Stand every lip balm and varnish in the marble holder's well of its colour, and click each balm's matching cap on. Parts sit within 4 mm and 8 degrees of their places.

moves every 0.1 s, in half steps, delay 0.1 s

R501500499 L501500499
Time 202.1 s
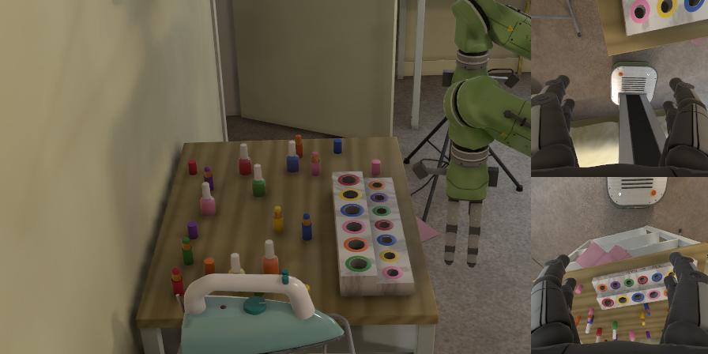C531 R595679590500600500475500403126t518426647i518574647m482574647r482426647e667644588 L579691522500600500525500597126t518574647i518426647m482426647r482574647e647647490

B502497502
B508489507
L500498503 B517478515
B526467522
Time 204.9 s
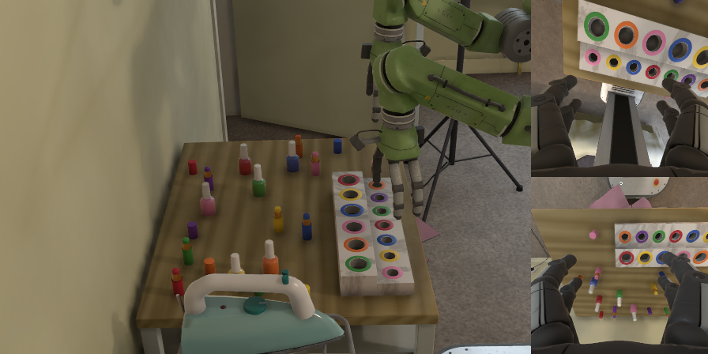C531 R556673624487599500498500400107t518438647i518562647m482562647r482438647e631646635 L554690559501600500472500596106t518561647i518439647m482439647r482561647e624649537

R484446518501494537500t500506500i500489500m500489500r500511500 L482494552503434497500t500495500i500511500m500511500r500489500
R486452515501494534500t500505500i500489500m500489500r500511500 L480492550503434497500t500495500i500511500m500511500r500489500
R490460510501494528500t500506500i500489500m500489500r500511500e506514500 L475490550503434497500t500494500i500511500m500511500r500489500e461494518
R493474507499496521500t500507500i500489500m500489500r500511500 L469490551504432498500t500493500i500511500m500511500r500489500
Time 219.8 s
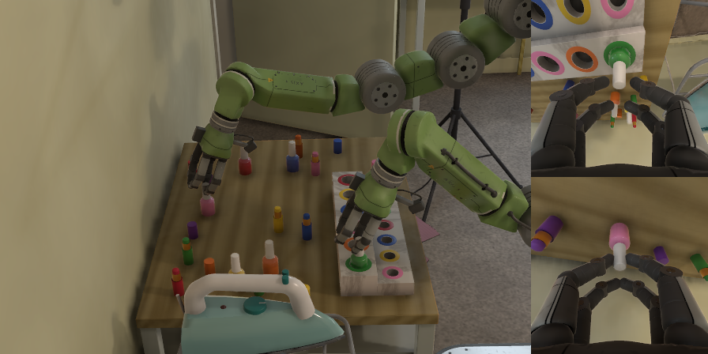C531 R454713610459591491522500402011t518488646i518514646m482506642r482495643e557666625 L529704541458590508481500402027t518522646i518478646m482483645r482517645e615694536

R514480497t500519491 L422494498502496504500
R529464489m500482490r500518490 L416496498500494506500
R554450474 L416496498502494507500m500499500r500501500
R575446464 L419496498502496507500
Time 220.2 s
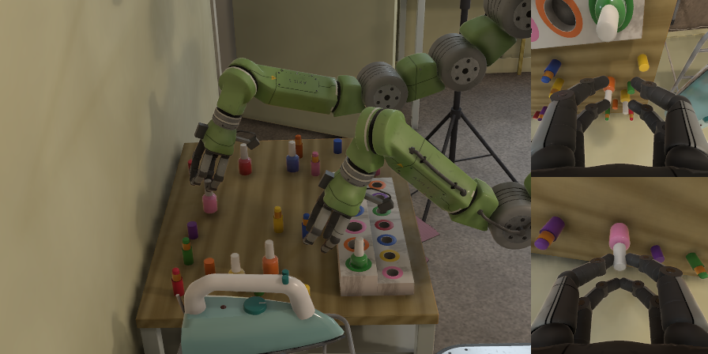C531 R458709608458590491522500402010t518488646i518514646m482505643r482495643e561670624 L512703541456589507485500401027t518522646i518478647m482479647r482521647e601693536

R588446459500502500500t500518491i500473486m500483490r500517490 L419496498502496507500
R591450459 L418496497500494506500
R592456457 L416498498500494506500
R592462455 L415498500499496507500
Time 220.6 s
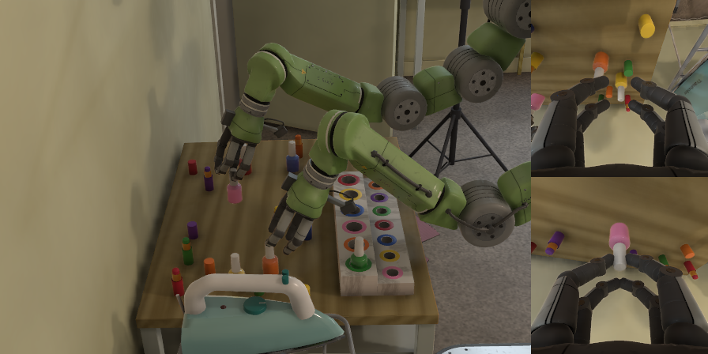C531 R476698600457590491521500402010t518488646i518514646m482505643r482495643e571677620 L495703540453588506488500401027t518522646i518478647m482479647r482521647e587690536

R595470454 L417498501500496508500
R598478454 L418498500502496507500
R599486453500502497500 L419500498502494507500
R599492453 L419502498499494507500
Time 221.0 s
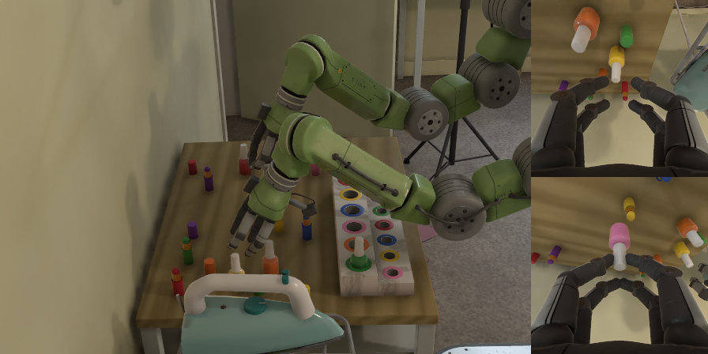C531 R495693590457590491521500402010t518488646i518514646m482505643r482495643e583682616 L477703540450586505491501400027t518522646i518478647m482479647r482521647e575685536

R599498453 L418504500499496507500
R599500453 L418506500502496507500
R600502454e568502498 L418512500502494507500e470484500
R598508454499502499500e568502501 L422516498
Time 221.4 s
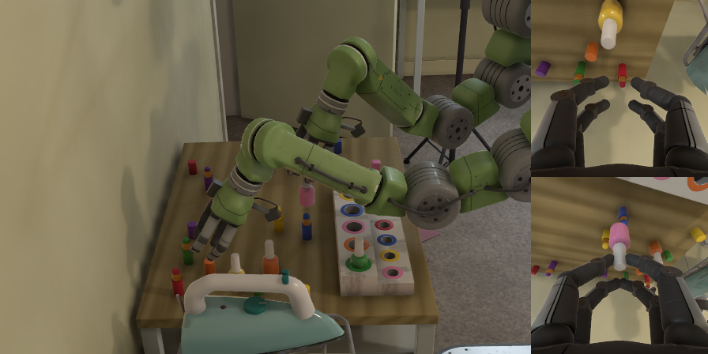C531 R515692580457590491520500402010t518488646i518514646m482505643r482495643e596685615 L459704540447584503494501400027t518522646i518478647m482479647r482521647e563678537

R591518459 L434518501500496506500
R577526465e528512502 L448520500e469464501
R552532477e528524502 L469524501499498504500e483480501
R527530489e516520504 L486518500e490492499
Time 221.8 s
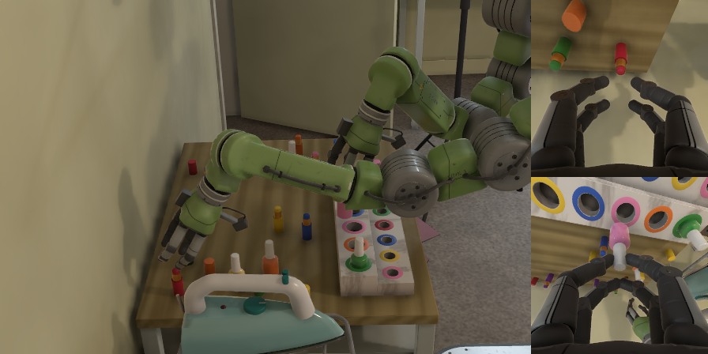C531 R532696572458590491519500402010t518488646i518514646m482505643r482495643e606689615 L446708539444583502497500400027t518522646i518478647m482479647r482521647e556671537

R511518497e507510504 L497512500e496502499
Le499500499
hold
hold
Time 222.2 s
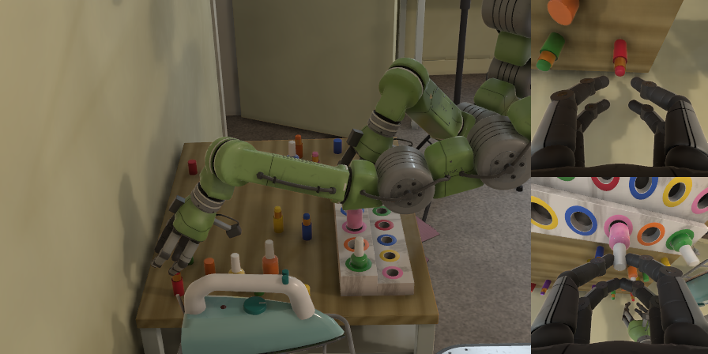C531 R534700571458590491519499402010t518488646i518514646m482505643r482495643e608690616 L444711539444583502497500400027t518522646i518478647m482479647r482521647e556672537

hold
hold
R501500501 L503498503
R500500503
hold
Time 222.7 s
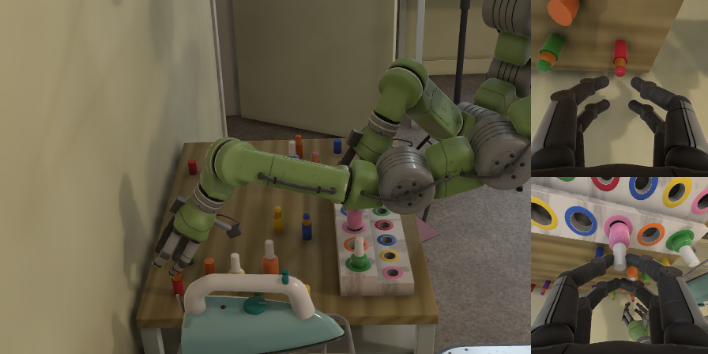C531 R534700571458590491519499402010t518488646i518514646m482505643r482495643e608690616 L444711539444583501497500400027t518522646i518478647m482479647r482521647e556672537

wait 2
L503500500
R501500501501500501500 L503504500
R503502503 L503508500
R503506503 L503508500
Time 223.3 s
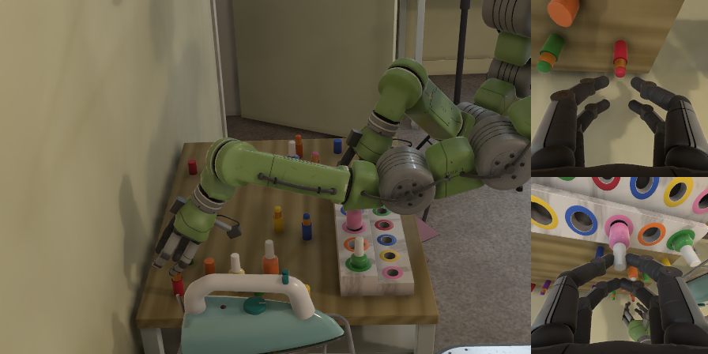C531 R533700572458590492519500402010t518488646i518514646m482505643r482495643e608690616 L444711539444583502497500400027t518522646i518478647m482479647r482521647e556672537

R503510500 L503508500
R503510500 L503508500
R501508501 L501508501
R501510501 L503508503
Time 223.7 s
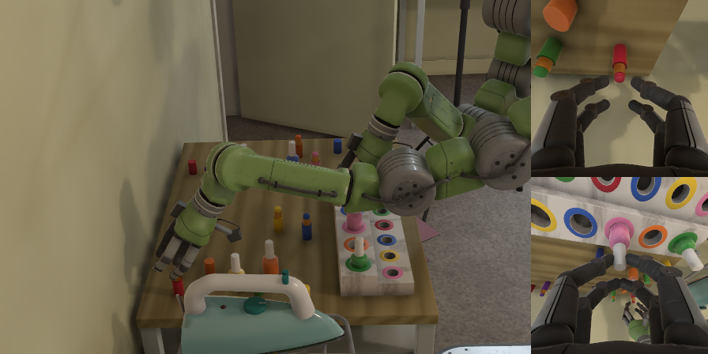C531 R534702572458590492519500402010t518488646i518514646m482505643r482495643e608692616 L444714539444583501497500400027t518522646i518478647m482479647r482521647e556673537

R501510501 L503508503
R504510501 L504510501
R503510503 L503508500
R501508501 L503506500
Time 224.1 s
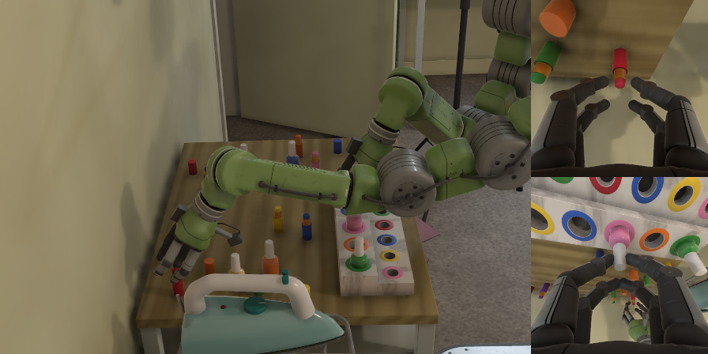C531 R534705572458590492519500402010t518488646i518514646m482505643r482495643e609693617 L444716539444583501497500400027t518522646i518478647m482479647r482521647e557674537

R501504501 L501502501
hold
hold
hold
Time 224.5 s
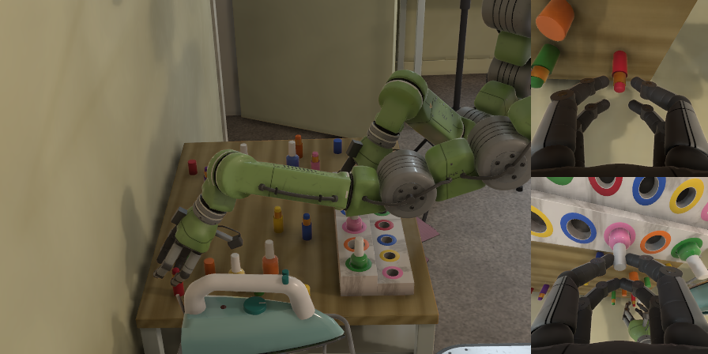C531 R534706572458590492519500402010t518488646i518514646m482505643r482495643e609693617 L444717539444583501497500400027t518522646i518478647m482479647r482521647e557674537

Rt500511495i500483493m500489495r500511495 L503500500t500497501i500505500m500504500r500496500
R501502501t500502499i500497499m500498499r500502499 Lt500491501i500506500m500510500r500490500
Rt500499500i500501500m500501500r500499500 L501500501t500490500i500506499m500510500r500490500
Rt500499500i500501500m500501500r500499500 Lt500494500i500506500m500505500r500495500
Rt500498500i500502500m500502500r500498500 Li500503500
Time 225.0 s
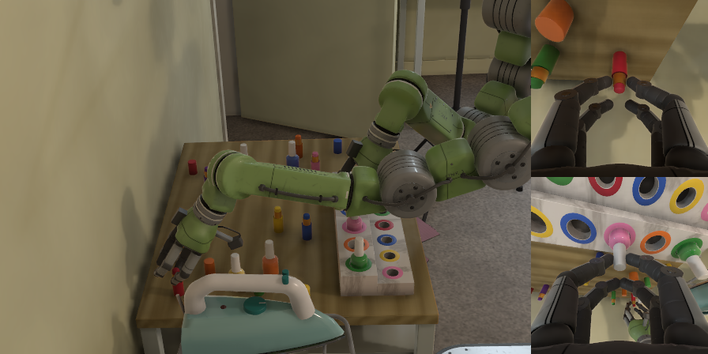C531 R534706572458590492519500402014t518486646i518516646m482507643r482493643e609693617 L444717539444583501497500400014t518514647i518483647m482487647r482513647e557674537

R501498501t500498500i500502500m500502500r500498500 Lt500493497i500511496m500509496r500491496
R503486500t500494500i500506500m500508501r500492501 Lt500486493i500520490m500518491r500482491
R501468501m500510502r500490502 Lt500483492i500524488m500521489r500479489
R499446504i500503500m500510502r500490502 Lt500485493i500522490m500514493r500486493
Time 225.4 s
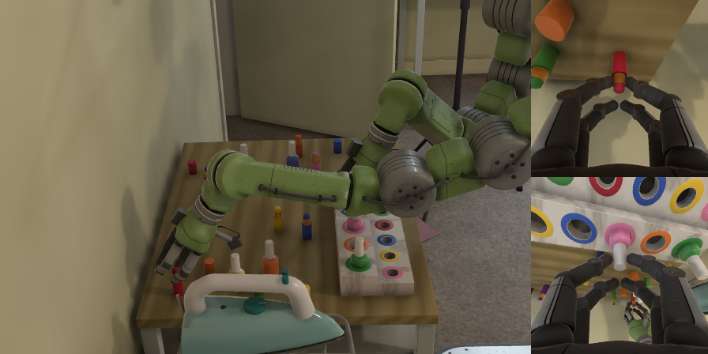C531 R534704572458590492519500402021t518482646i518519646m482512644r482489644e608692617 L444717539444583501497500400011t518513646i518486646m482494643r482506643e557674537

R492432509m500507502r500493502 L504494501t500484492i500524489m500516492r500484492
R472446524500502500500 L507476501t500483492
R452470540500504500500r500497501 L513454504
R441494549500506500500 L530430512
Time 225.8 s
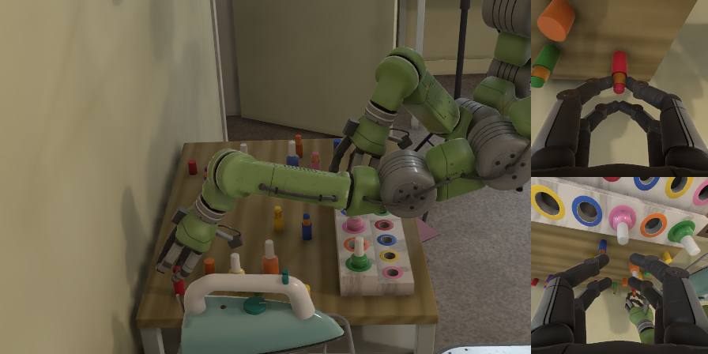C531 R529694575458590492518500402026t518479646i518521646m482520646r482481646e603686615 L445714539444583502497500400010t518512646i518486646m482495643r482505643e557674537

R438506552500506500500 L552420521
R438512554 L572422529
R438510554500504500500 L583432534500500500500
R439510553500506500500 L590442535
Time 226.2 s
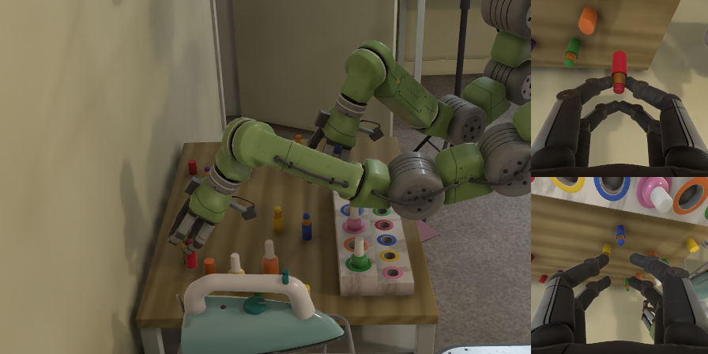C531 R516695586458591494515500401026t518479646i518521646m482520646r482479646e595685618 L456699544443582502497500400010t518512646i518486646m482495643r482505643e565678540

R438512552500506503500 L590446535
R437512553500506503500 L590448535
R437512553 L592448537
R438512552500504500500 L595454537
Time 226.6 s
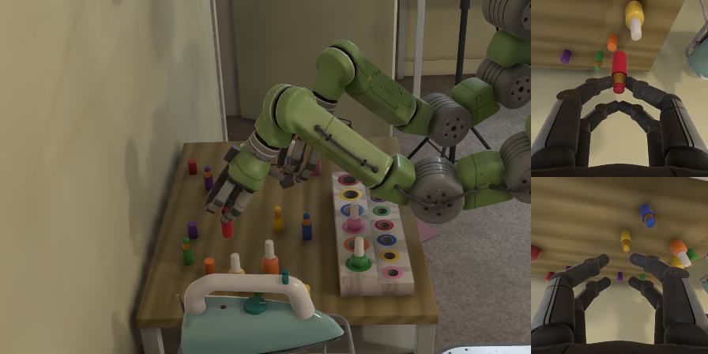C531 R502698597458591495511500401026t518479646i518521646m482520646r482479646e587685621 L475688550442582502497500400010t518512646i518486646m482495643r482505643e575682543

R438512552501506501500 L599462538
R438512552500506503500 L602474538
R439510550500506503500 L603482539
R439512550e478496509 L605492540e571504509
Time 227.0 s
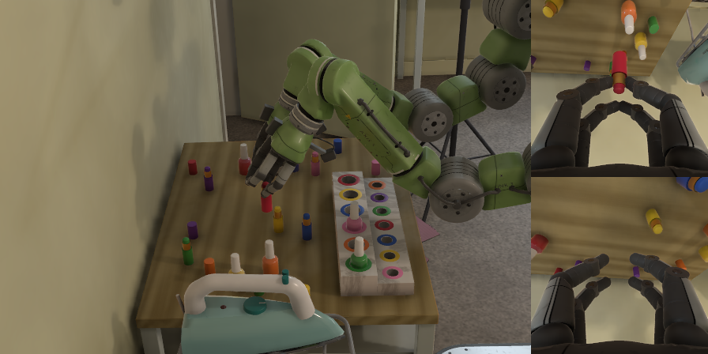C531 R489701608458591497508500400026t518479646i518521646m482520646r482479646e579683624 L495681558442582502497500400010t518512646i518486646m482495643r482505643e587684546

R438512552499504501500e482496510 L605498540e575504505
R438512552500506500500e458474521 L605500540e544504503
R437510550500506500500 L605502540
R437510550501504501500 L602506541
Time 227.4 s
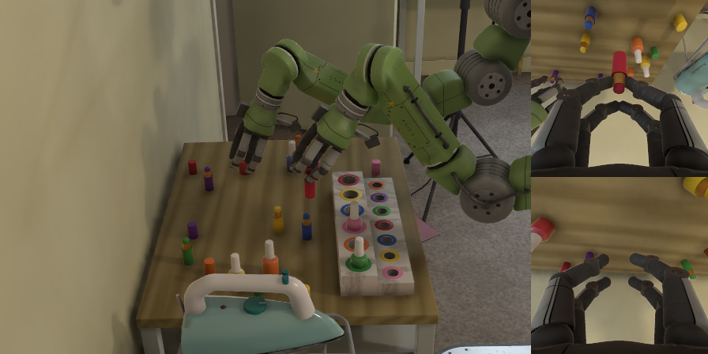C531 R475703619458591499504500400026t518479646i518521646m482520646r482479646e570678628 L516680566443582502497500400010t518512646i518486646m482495643r482505643e601688547

R437512550500504503500e476486511 L603512539499502499500t500484493e586496482
R439512550500506503500e454466520 L602524538
R441512549 L596540535
R448514541500504500500 L582564530
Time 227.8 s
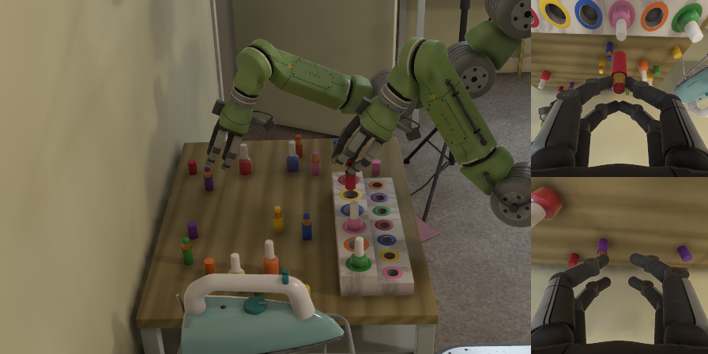C531 R462706630458591500500500400026t518479646i518521646m482520646r482479646e561670633 L537684574442582502497500400010t518512646i518486646m482495643r482505643e618690542

R459520532 L566582523
R474522519500502503500 L547590517t500485493i500523489m500515493r500485493
R489520509 L533586512
L519568506
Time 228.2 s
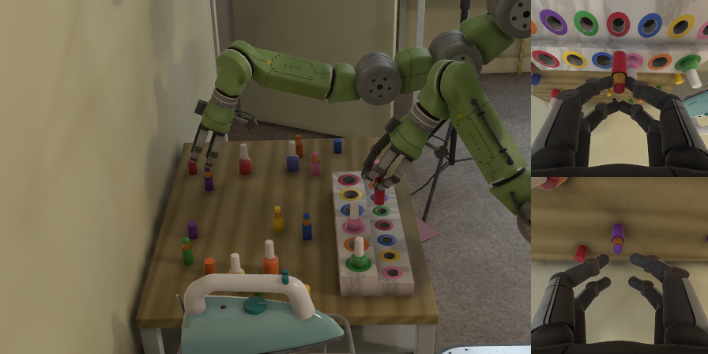C531 R454711636458591500499500400026t518479646i518521646m482520646r482479646e557666635 L549700579443582502497500400010t518512646i518486646m482495644r482505644e627699535

L510546501i500522490m500514493r500486493
R503500497 L504522498i500521490m500513493r500487493
L503508500t500486494i500521491
Lm500513494r500487494
